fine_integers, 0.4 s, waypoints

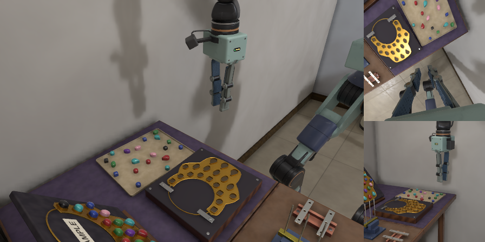R 498 -220 168, 0 -1 -100, -9 -100 0, 25. Base. Camera 925 222 494, -47 -70 -54, -82 57 -3
49785,-22030,16775,31333,-1428,4,2500,0,0,0

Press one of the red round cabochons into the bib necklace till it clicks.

49771,-22057,16778,31344,-1428,6,2500,4356,-6362,641
